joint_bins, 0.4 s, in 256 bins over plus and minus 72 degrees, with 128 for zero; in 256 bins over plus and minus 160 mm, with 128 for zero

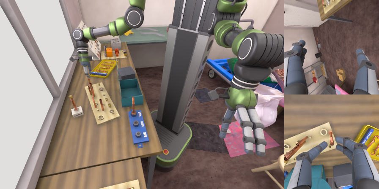R joints 51 -1 78 36 -87 69, 345 -456 110, 0 -7 -100, -59 -81 6, 20, tips 0 -19 146, 12 18 146, -12 18 146. L joints 29 -23 122 0 -94 1, 379 388 273, 62 35 -70, -61 -35 -71, 126, tips 0 75 145, 12 -74 147, -12 -74 147. Torso joints 843. Base. Camera 697 317 601, -58 -49 -65, -65 76 1

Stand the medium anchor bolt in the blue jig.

128 128 128 128 128 128 20 128 133 129 128 120 125 128 128 128 128 128 128 128 128 128 255 128 128 128 128 128 128 128 128 128 128 128 128 128
